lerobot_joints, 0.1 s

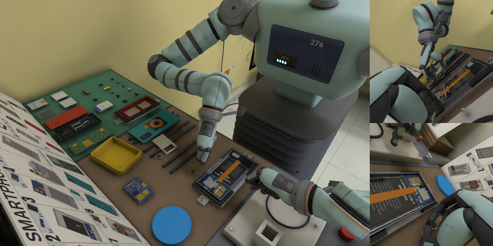R joints 53 44 -55 131 55 -103 93, 439 -64 27, 5 2 -100, 93 37 5, 0, tips 15 30 91, 16 49 92, 6 37 56. L joints 39 53 -33 110 123 -59 -36, 444 87 53, -2 -46 -89, -8 89 -46, 0, tips 18 -37 67, 14 -40 104, 5 -37 62. Torso joints 163. Base. Camera 804 197 537, -56 -52 -64, -69 73 1
{"right_j1.pos": 52.9, "right_j2.pos": 44.1, "right_j3.pos": -55.4, "right_j4.pos": 131.1, "right_j5.pos": 55.3, "right_j6.pos": -102.6, "right_j7.pos": 93.4, "right_grip.pos": 0, "right_thumb_x.pos": 14.7, "right_thumb_y.pos": 29.7, "right_thumb_z.pos": 91.2, "right_index_x.pos": 15.9, "right_index_y.pos": 48.6, "right_index_z.pos": 91.9, "right_middle_x.pos": 5.6, "right_middle_y.pos": 36.7, "right_middle_z.pos": 56.3, "left_j1.pos": 39.5, "left_j2.pos": 53.3, "left_j3.pos": -33.4, "left_j4.pos": 110.2, "left_j5.pos": 122.8, "left_j6.pos": -59.3, "left_j7.pos": -36.4, "left_grip.pos": 0, "left_thumb_x.pos": 17.8, "left_thumb_y.pos": -36.8, "left_thumb_z.pos": 67.5, "left_index_x.pos": 14.5, "left_index_y.pos": -40.1, "left_index_z.pos": 104.4, "left_middle_x.pos": 5.3, "left_middle_y.pos": -36.9, "left_middle_z.pos": 62.5, "t1.pos": 163.0, "forward.pos": 0.0, "left.pos": 0.0, "turn_left.pos": 0.0}

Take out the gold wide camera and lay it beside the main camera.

{"right_j1.pos": 51.5, "right_j2.pos": 47.0, "right_j3.pos": -55.2, "right_j4.pos": 131.8, "right_j5.pos": 54.0, "right_j6.pos": -97.0, "right_j7.pos": 88.1, "right_grip.pos": 0, "right_thumb_x.pos": 15.3, "right_thumb_y.pos": 33.7, "right_thumb_z.pos": 89.2, "right_index_x.pos": 16.1, "right_index_y.pos": 44.2, "right_index_z.pos": 89.9, "right_middle_x.pos": 5.7, "right_middle_y.pos": 36.7, "right_middle_z.pos": 56.4, "left_j1.pos": 39.5, "left_j2.pos": 53.3, "left_j3.pos": -33.4, "left_j4.pos": 110.2, "left_j5.pos": 122.8, "left_j6.pos": -59.3, "left_j7.pos": -36.4, "left_grip.pos": 0, "left_thumb_x.pos": 17.8, "left_thumb_y.pos": -36.9, "left_thumb_z.pos": 67.4, "left_index_x.pos": 14.2, "left_index_y.pos": -39.9, "left_index_z.pos": 105.1, "left_middle_x.pos": 5.3, "left_middle_y.pos": -36.8, "left_middle_z.pos": 62.7, "t1.pos": 163.0, "forward.pos": 0.1, "left.pos": 0.1, "turn_left.pos": 0.0}
